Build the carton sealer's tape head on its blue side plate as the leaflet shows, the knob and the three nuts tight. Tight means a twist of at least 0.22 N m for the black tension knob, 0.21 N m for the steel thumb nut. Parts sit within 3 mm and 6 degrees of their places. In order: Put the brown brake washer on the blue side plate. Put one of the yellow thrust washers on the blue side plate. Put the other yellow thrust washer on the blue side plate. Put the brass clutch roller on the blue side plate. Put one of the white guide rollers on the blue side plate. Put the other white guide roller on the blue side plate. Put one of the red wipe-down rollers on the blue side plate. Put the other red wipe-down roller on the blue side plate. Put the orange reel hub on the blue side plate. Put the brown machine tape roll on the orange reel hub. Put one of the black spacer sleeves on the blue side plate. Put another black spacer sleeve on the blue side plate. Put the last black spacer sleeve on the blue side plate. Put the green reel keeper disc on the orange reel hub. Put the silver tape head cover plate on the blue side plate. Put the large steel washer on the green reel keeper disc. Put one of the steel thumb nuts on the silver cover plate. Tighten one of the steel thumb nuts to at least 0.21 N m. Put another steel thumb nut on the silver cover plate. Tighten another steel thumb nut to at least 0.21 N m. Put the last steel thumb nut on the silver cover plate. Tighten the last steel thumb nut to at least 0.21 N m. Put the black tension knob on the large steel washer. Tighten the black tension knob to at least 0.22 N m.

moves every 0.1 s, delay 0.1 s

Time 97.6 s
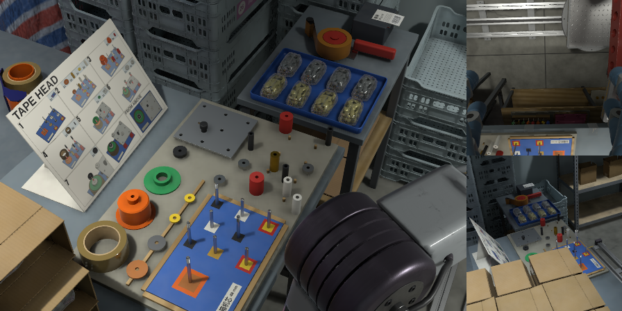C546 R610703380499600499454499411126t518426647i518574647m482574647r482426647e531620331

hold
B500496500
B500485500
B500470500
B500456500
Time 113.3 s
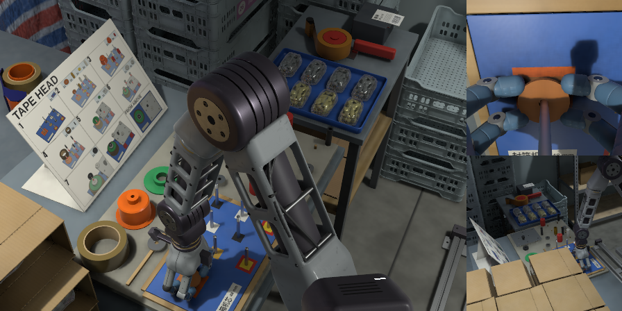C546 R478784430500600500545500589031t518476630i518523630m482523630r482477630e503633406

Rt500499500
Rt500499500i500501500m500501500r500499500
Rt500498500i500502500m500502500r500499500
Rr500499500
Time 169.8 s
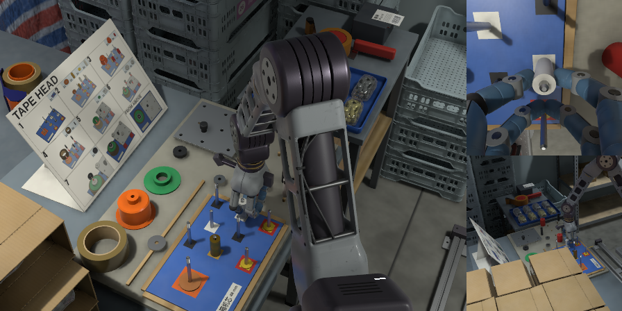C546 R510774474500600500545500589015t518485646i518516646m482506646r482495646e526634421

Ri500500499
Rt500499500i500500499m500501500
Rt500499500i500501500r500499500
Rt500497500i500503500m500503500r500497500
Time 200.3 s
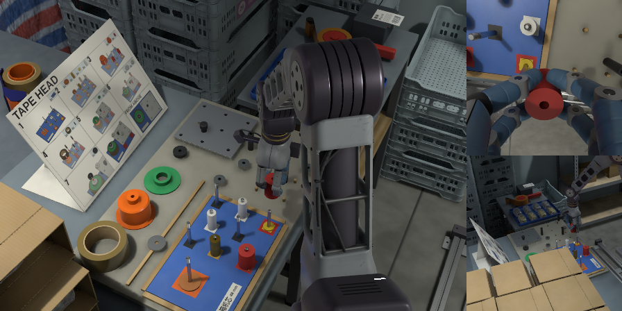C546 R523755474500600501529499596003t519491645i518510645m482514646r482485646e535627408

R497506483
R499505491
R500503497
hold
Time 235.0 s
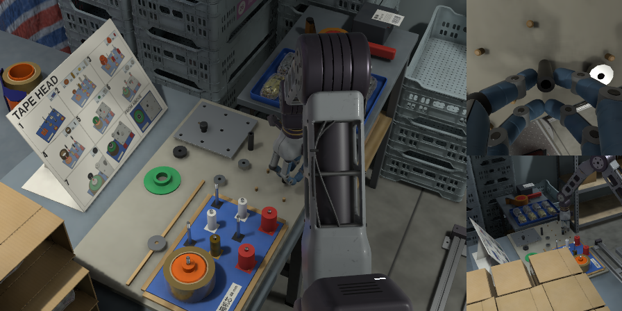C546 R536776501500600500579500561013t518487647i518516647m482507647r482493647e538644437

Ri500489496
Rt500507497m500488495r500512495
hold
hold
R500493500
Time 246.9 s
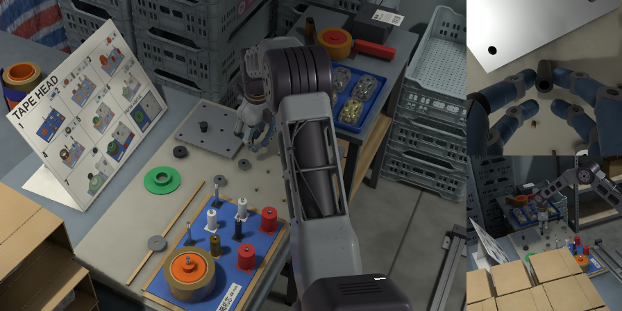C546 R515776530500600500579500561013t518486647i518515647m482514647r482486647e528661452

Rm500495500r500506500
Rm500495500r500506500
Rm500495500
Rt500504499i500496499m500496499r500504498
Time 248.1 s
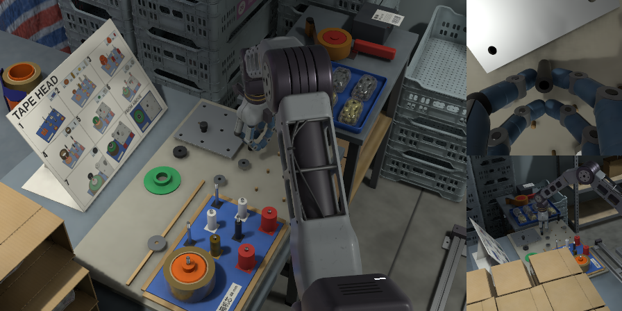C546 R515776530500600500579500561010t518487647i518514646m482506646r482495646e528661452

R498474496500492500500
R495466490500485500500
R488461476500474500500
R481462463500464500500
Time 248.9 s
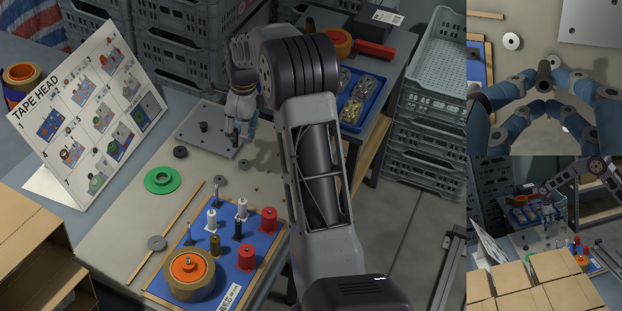C546 R505754511500600501526499597010t518487647i518514646m482506646r482495646e525641432

R471490444499459499500
R471493444500459500500
R471496444499459500500
R472499444499460500500
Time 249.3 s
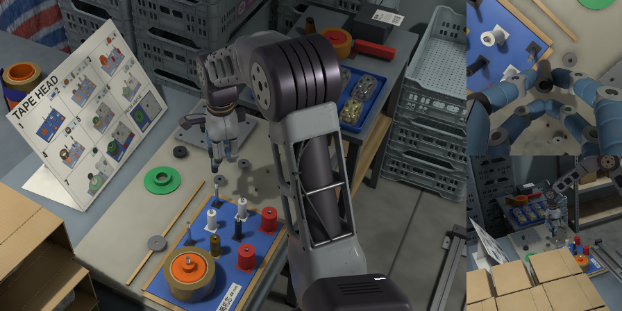C546 R493749488500600501467499595010t518487647i518514646m482506646r482495646e522632416

R475501450499464500500
R479503457499469500500
R483505467499476500500
R487506475499483500500
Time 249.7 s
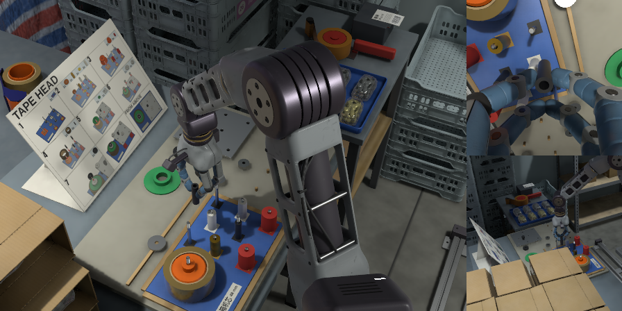C546 R483749467501600500425500566010t518487647i518514646m482506646r482495646e520627404

R492506486500491501500
R496506493
R499503497
hold
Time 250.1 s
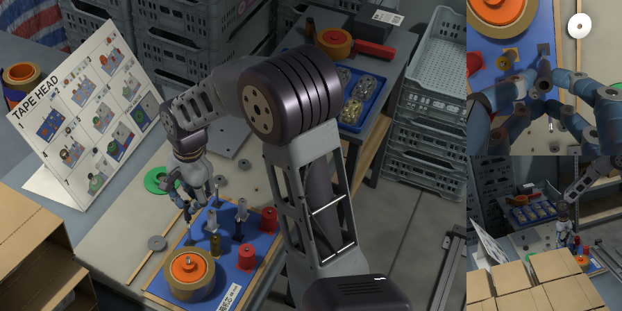C546 R479752460500600501415500552010t518487647i518514646m482506646r482495646e519626401

hold
hold
R500501501
R501503501
R501504500
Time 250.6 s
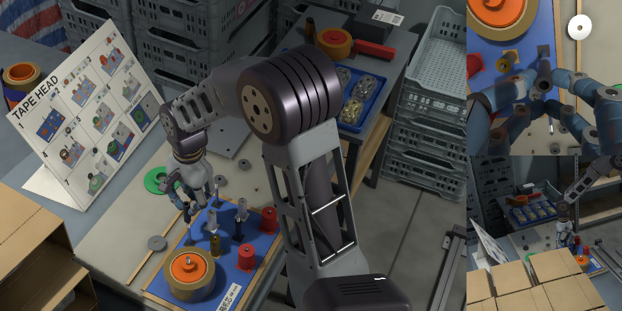C546 R479752460500600500415500553010t518487647i518514646m482506646r482495646e519626401

R501504500
R500504500
R500504500
R500505500
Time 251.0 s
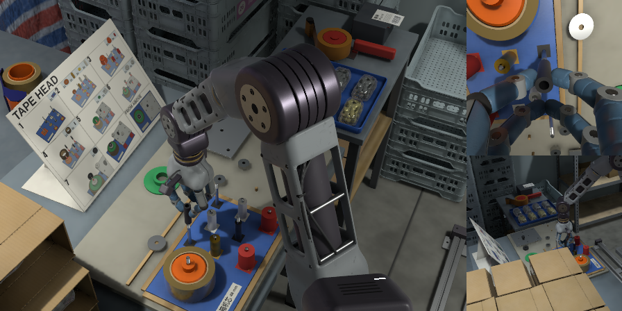C546 R479754460500600500415500553010t518487647i518514646m482506646r482495646e519627402

R500505500
R500504500
R500503500
R500504500
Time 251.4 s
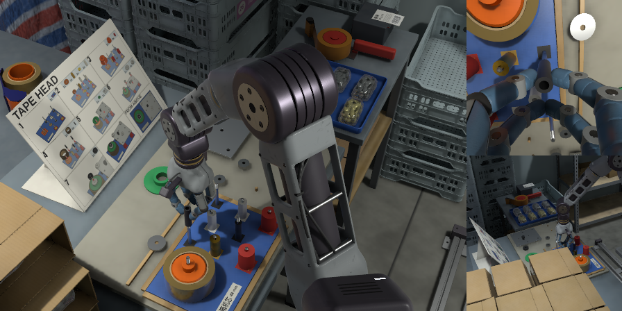C546 R479756460500600500415500553010t518487647i518514646m482506646r482495646e518627403

R500504500
R500504500
R500504500
R500505500
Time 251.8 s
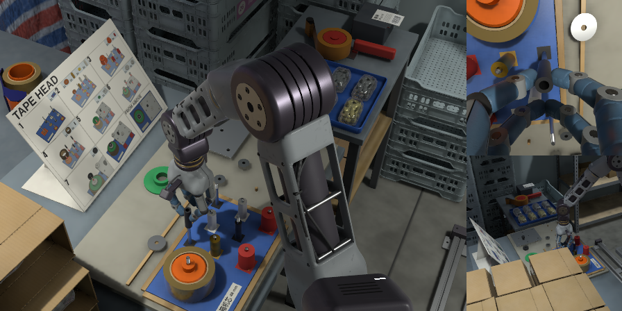C546 R479757460500600500415500553010t518487647i518514646m482506646r482495646e517628404

R500505500
R500505500
R500504500
R500503500
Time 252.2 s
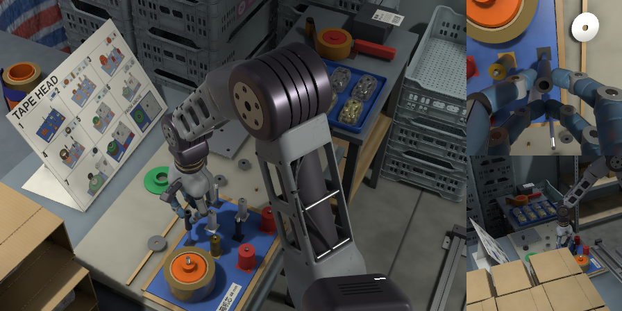C546 R479760460500600500415500553010t518487647i518514646m482506646r482495646e517628405

hold
hold
hold
R500505500
R500510500
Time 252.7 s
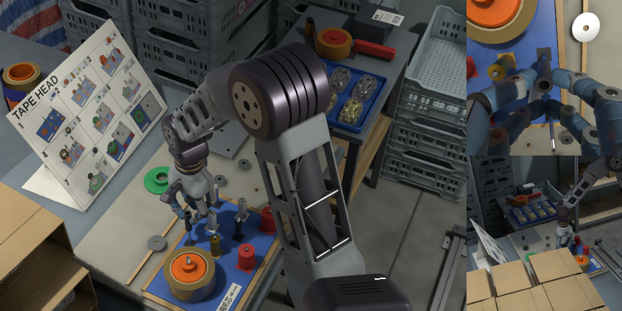C546 R479760460500600500415500553010t518487647i518514646m482506646r482495646e516629405

R500516500
R500519500
R500520500
R500518500
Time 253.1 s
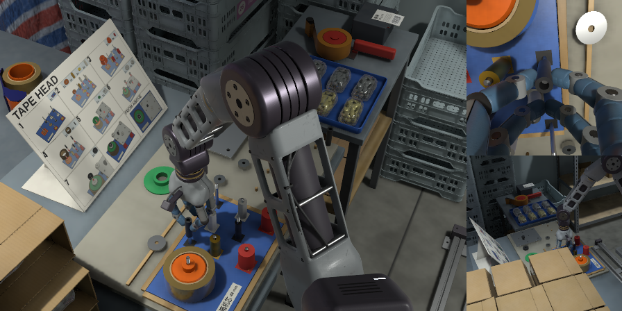C546 R479767460500600500415500553010t518487647i518514646m482506646r482495646e514631409

R500516500
R500512500
R500508500
R500505500
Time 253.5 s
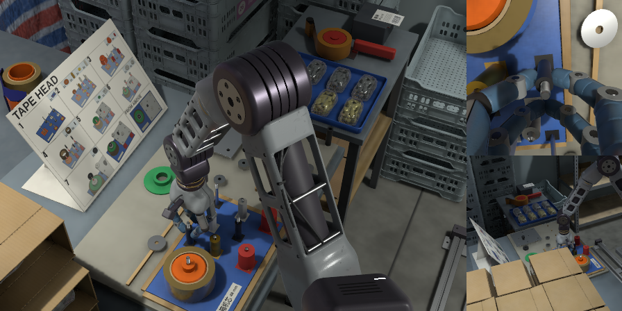C546 R479773460500600500415500553010t518487647i518514646m482506646r482495646e511634413

R500503500
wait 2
Rt500503499i500495498m500495498r500505498
Rt500500499i500499500m500499500r500501500
R500500500t500499500i500501500m500501500r500499500
hold
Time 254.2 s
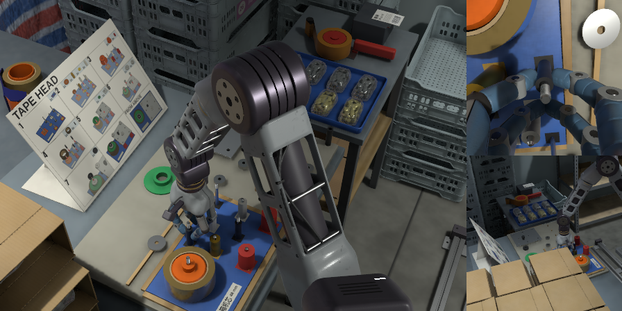C546 R479774460500600500415500553011t518487647i518514646m482507647r482494647e510634414

Rt500499500i500501499m500501499r500499499
Rt500499500i500501500m500501500
Rt500495500i500505500m500505500r500495500
Rt500492500i500508500m500512500r500488500
Rt500494500i500507500r500488500
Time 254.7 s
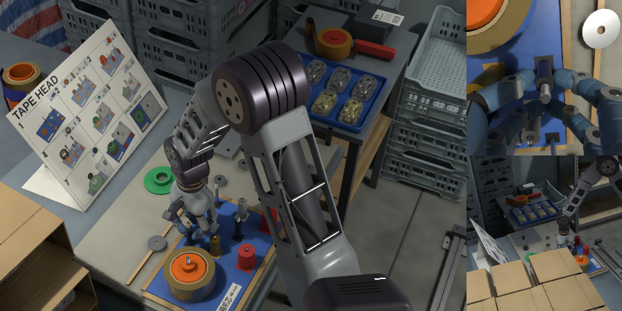C546 R479774460500600500415500553019t518483647i518518646m482510647r482491646e510634414

Rt500498500i500504500
Ri500500501
hold
Ri500498500
R500499500r500499501
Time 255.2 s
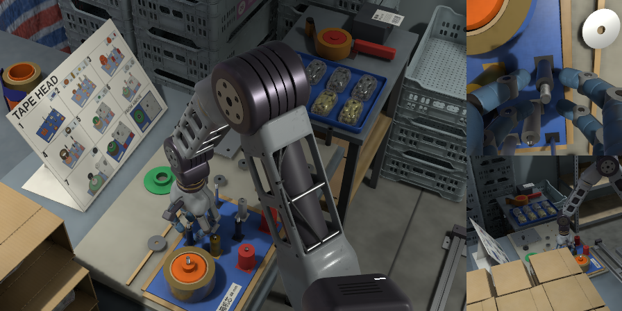C546 R479774460500600500415500553027t518479647i518522647m482520646r482480646e510634414

hold
R500499500i500499500
R500497500
R500493500
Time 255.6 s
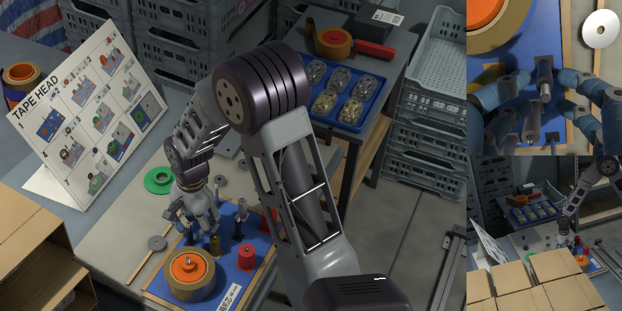C546 R479774460500600500415500553026t518479647i518521646m482520646r482479647e511634414

R500484500
R500473500
R507468507
R520469520
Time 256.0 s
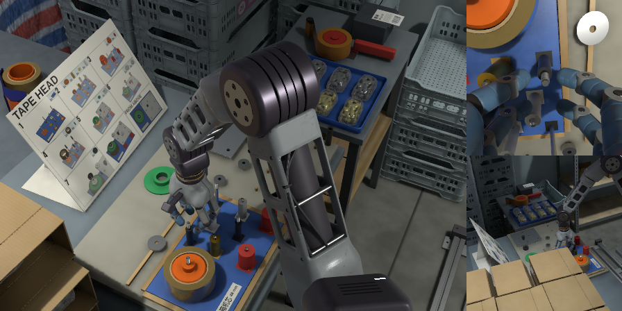C546 R479765460500600500415499553025t518479647i518521647m482520646r482479647e513631410

R534477532
R543486540
R546494544500500499500
R548497546
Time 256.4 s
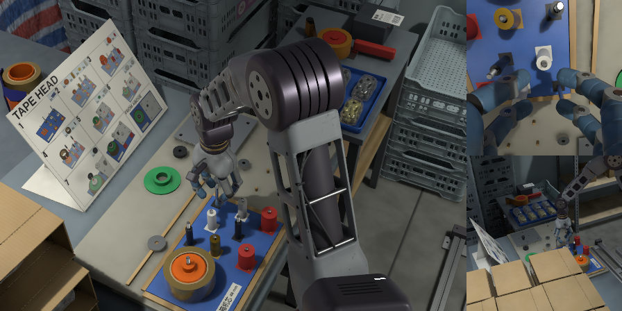C546 R494757473499600500415499553025t518479647i518521647m482520646r482479647e522629409

R548499546
R548499546
R548500545
R548501545
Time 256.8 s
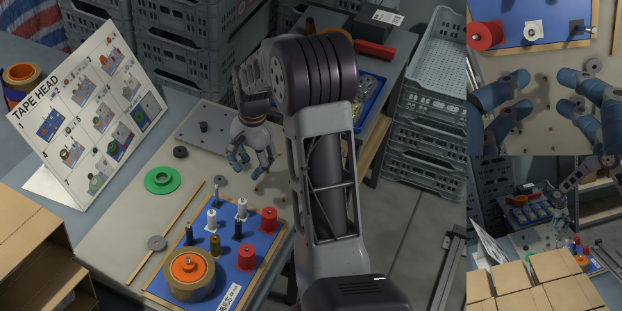C546 R513756492499600500415500553025t518479647i518521647m482520646r482479647e529633420

R548502545
R548502546
R548503546
R547504545
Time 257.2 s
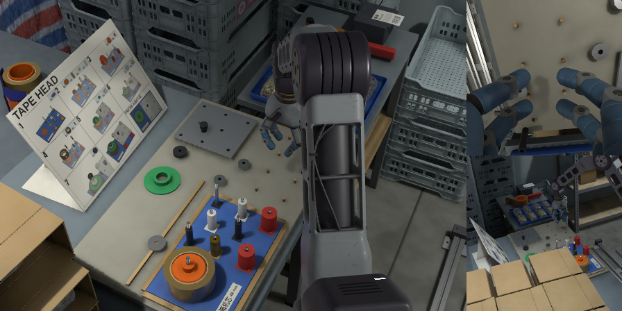C546 R533757511499600500415500553025t518479647i518521647m482520646r482479647e537640432

R547505545
R548506545
R545508542
R539509537
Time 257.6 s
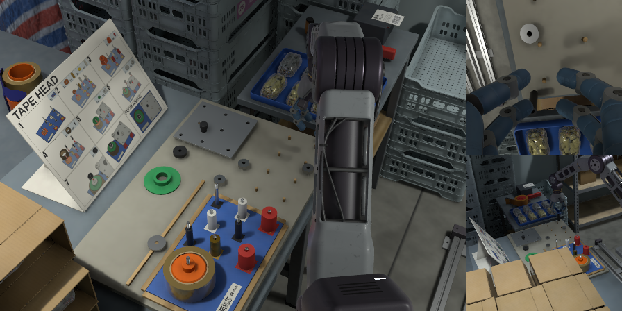C546 R553759530499600500415500553025t518479647i518521647m482520646r482479647e546651445

R531510530
R523511522
R515511515
R508509508
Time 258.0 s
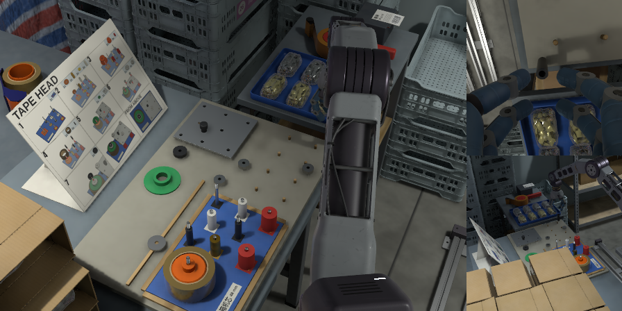C546 R565764541499600500415500553025t518479647i518521647m482520646r482479647e553663454

R503506503
hold
R500501500
hold
hold
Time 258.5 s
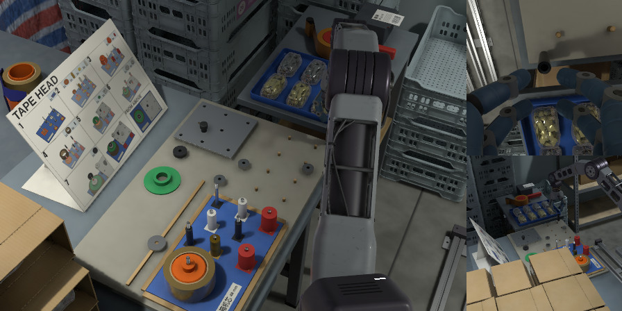C546 R567766542500600500415500553025t518479647i518521647m482520646r482479647e554666456

R499505499
R499511499
R499517499
R500519500
R500517500
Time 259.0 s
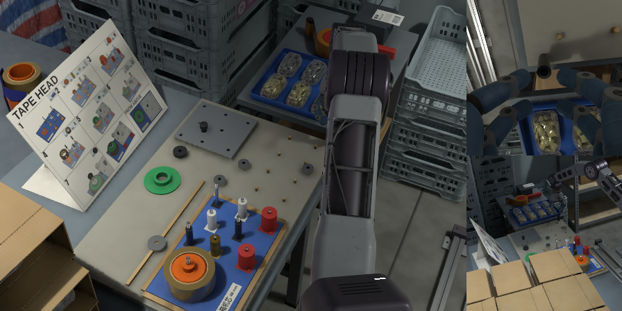C546 R566770542500600500415500553025t518479647i518521647m482520646r482479647e554667457

R500513500500500499500
R500509500
R500507500
hold
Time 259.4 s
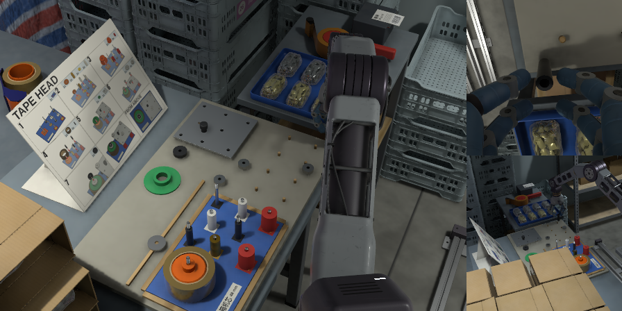C546 R566775542501600500415501553025t518479647i518521647m482520646r482479647e554670458

hold
hold
Rt500502500i500498500m500499500r500503500
Rt500505500i500495500m500496500r500506500
Rt500505500
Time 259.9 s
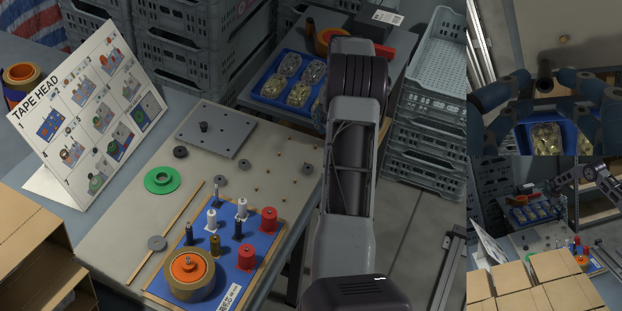C546 R566776542501600500415501553023t518480647i518520647m482520646r482481647e554670459

Rt500505500i500495500m500496500r500506499
Rt500505500i500495500m500495500r500506499
Rt500505500i500495500r500506500
Rt500501500i500499500m500495500r500505500
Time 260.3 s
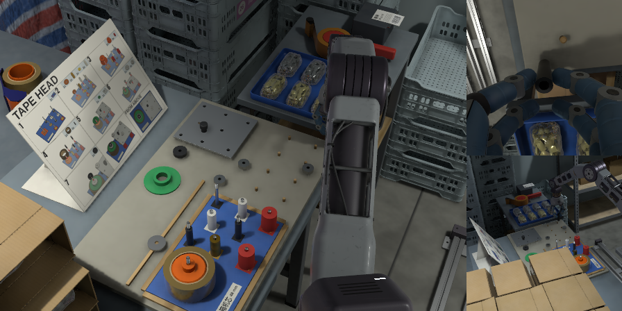C546 R566776542501600500415501553013t518486647i518515647m482515646r482488646e554670459

Ri500500499m500495500r500505500
Ri500500499m500495500r500505500
Rm500495500r500505500
Rm500495500
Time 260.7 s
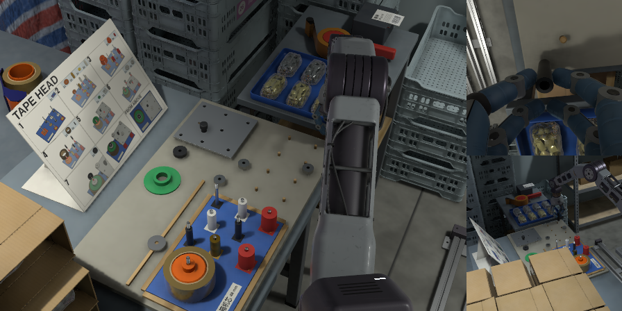C546 R566776542501600500415501553014t518486647i518516647m482509647r482493647e554670459

Rt500502500m500497500r500501500
Rt500505498i500494498m500495497r500506497
Rt500509497i500489496m500491495r500511495
Rm500491495
Ri500489496m500491496
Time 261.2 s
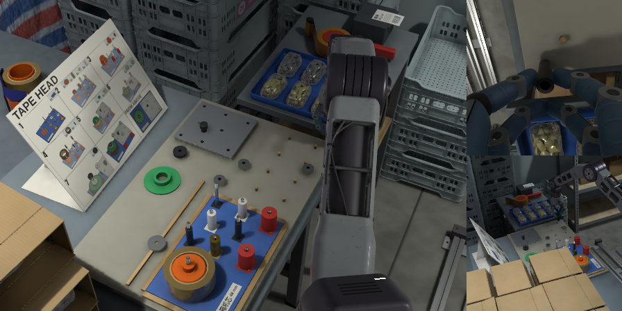C546 R566776542501600500415501553011t518488647i518515646m482507646r482495647e554670459

Rr500510495
hold
hold
R500494500
R499486500
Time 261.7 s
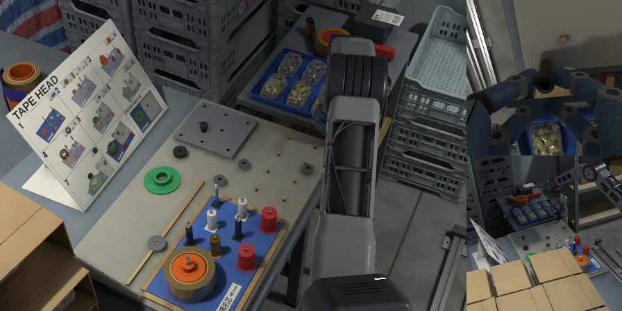C546 R566776542501600500415501553010t518488647i518515646m482507646r482496646e554670459

R496475497
R490468493
R479463484
R467465475
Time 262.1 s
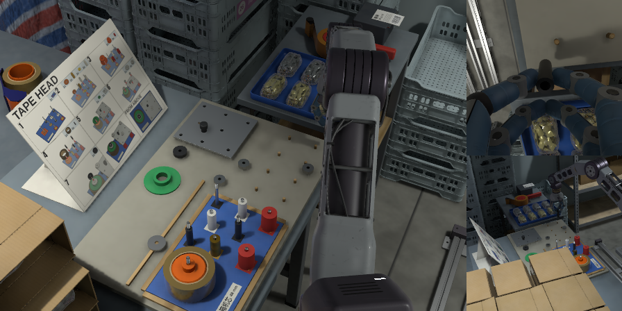C546 R564765540501600500415500553010t518488647i518515646m482507646r482496646e553665455

R458470469
R454477467
R453482465
R452486464499500501500
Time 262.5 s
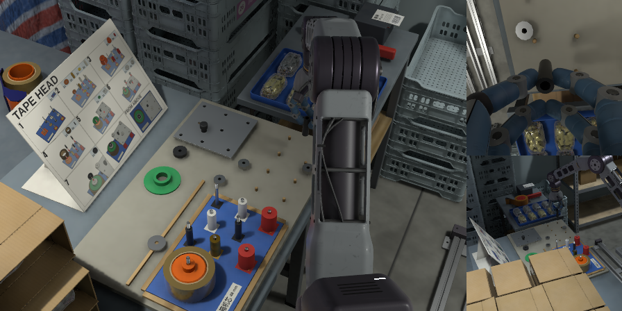C546 R549755529501600501415501553010t518488647i518515646m482507646r482496646e545650444

R451490464
R451492464
R451494464
R451496464
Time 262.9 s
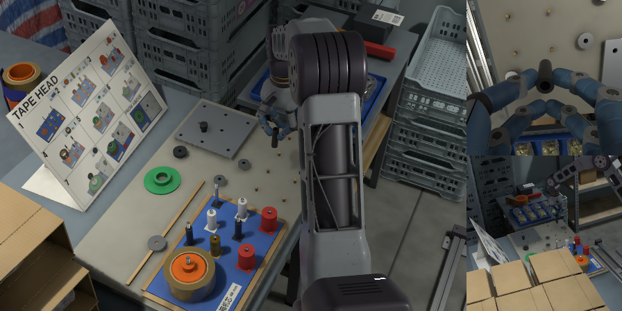C546 R529750514501600500415500553010t518488647i518515646m482507646r482496646e536640432

R451498463
R451499464
R456502468
R462504473
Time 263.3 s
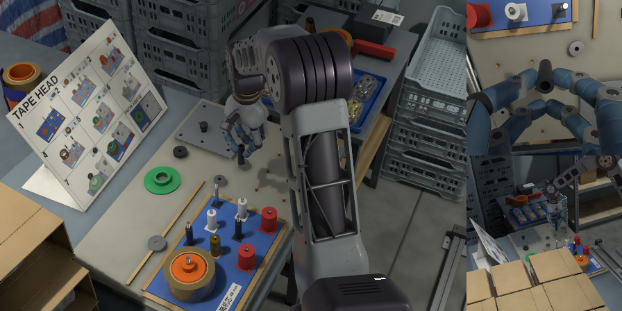C546 R506749498501600500415500553010t518488647i518515646m482507646r482496646e528634422

R471505479
R479505484
R488506490
R493505495
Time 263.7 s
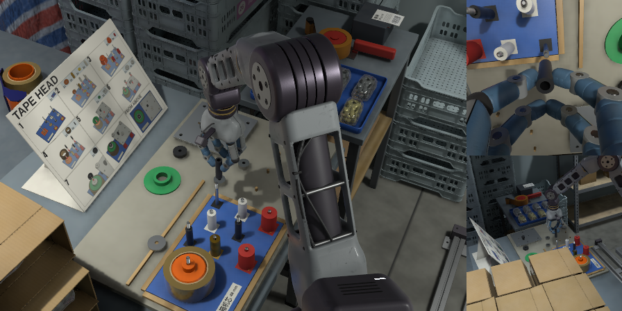C546 R495751489501600500415501553010t518488647i518515646m482507646r482496646e523633418

R497503499
R499501500
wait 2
R501501500
R501502499
